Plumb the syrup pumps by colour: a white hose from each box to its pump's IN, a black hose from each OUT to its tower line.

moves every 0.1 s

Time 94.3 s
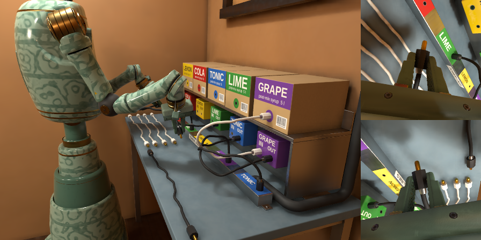C517 R499583485508591540403515484020e432557487 L472579577557582507571455447019e384560610

R520493499517508502500e513496470 L527493488495514492500
R524495506516510503500e515493485 L529496498495513493500
R527496511515511503500e516492492 L531498506495513493500
R528497511514511502500e515492495 L532498509495512493500
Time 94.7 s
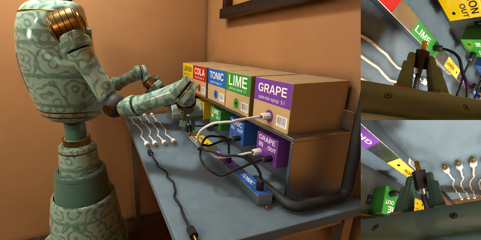C517 R510581487510580560401513500020e438555478 L485577575565575489554444438019e390555619

R528498511514512502500 L533498508495512493500
R527501514514512502500 L532501505496512493500
R526505520514512502500 L533506501496511493500
R523512529513512502500 L535515494496511494500
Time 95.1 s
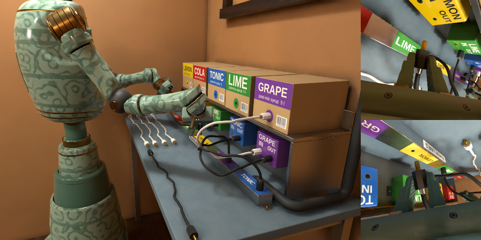C517 R521581493519565573402506519020e444551480 L499578576569567472536435433019e398549625

R520518535512511501500 L535522486496510495500
R516521537509509500500 L533524482497508495500
R513521535507508500500 L529523482498506496500
R509516525504505500500 L520517488499504498500
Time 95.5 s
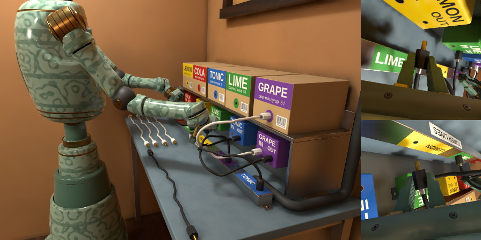C517 R529589508528554579406500533020e445550486 L513588569569561461523430433019e409545619

R505511516 L512511493
R502505508 L505505497
hold
hold
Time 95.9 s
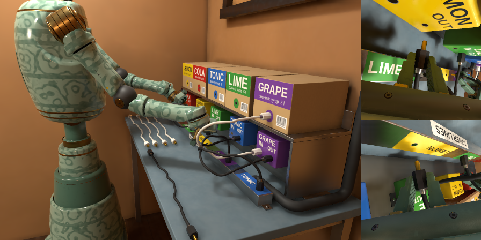C517 R531592512529553580406500534020e446549487 L517591567569560459522430432019e413544616

hold
hold
R498503498501500500500 L502499502
R498506497 L504498506
R497510496501500500500 L507497508
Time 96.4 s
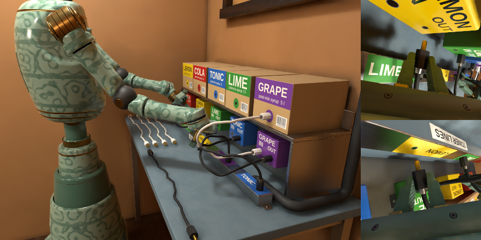C517 R530594511529552580406500534020e446550487 L518591568569560459522430433019e413543616

R497512496501500501500 L510498510500500499500
R497513497 L511498508
R499511498 L510499506
R499511499 L510499504
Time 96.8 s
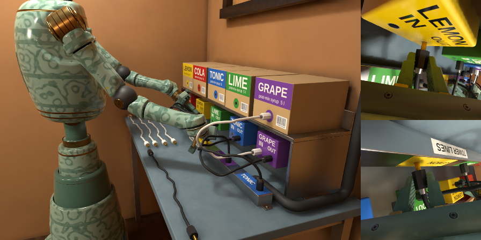C517 R529599510529552581406499534020e447549484 L522591572569560459521429433020e417540616

R499511500 L511499503
R500515501498500501500 L514500504500499499500
R500517502 L516500504
R500519502 L518501504501498498500
